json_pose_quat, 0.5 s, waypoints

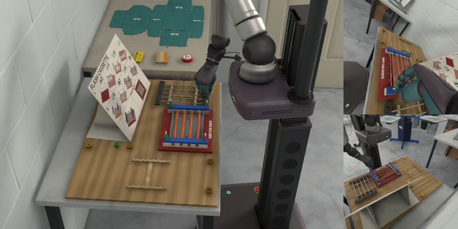R 207 -191 125, 0 0 -100, 64 76 0, 5, tips 15 36 124, 24 58 125, 6 56 125, -11 43 56, -22 41 51. Base. Camera 482 1424 1345, -6 -77 -63, -100 9 -1
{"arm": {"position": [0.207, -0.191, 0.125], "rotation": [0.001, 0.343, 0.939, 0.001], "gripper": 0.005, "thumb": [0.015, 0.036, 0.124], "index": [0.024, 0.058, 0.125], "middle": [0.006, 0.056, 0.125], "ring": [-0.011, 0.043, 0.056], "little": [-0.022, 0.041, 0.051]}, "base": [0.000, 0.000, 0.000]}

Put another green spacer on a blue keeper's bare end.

{"arm": {"position": [0.207, -0.192, 0.114], "rotation": [0.009, 0.343, 0.939, 0.010], "gripper": 0.000, "thumb": [0.015, 0.054, 0.117], "index": [0.022, 0.048, 0.121], "middle": [0.005, 0.047, 0.120], "little": [-0.021, 0.041, 0.051]}}
